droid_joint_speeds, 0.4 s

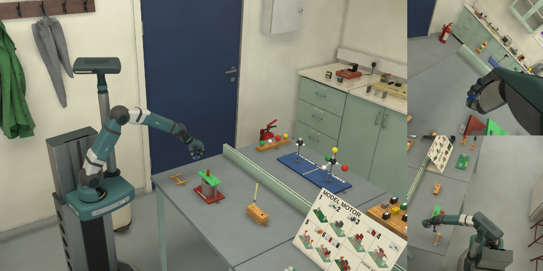R joints -81 25 98 20 1, 141 605 154, 0 1 -100, 17 99 0, 6, tips 15 35 124, 24 55 126, 6 57 125. Torso joints 584. Base. Camera 1625 -631 1281, -67 58 -46, 65 76 1

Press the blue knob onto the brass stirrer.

[0.40, -0.10, -0.12, 0.22, 0.00, 1.00, 0.001, 0.003, -0.002, 0.000, -0.002, -0.003, 0.000, -0.003, 0.000, 0.000, 0.000, 0.000, 0.000]
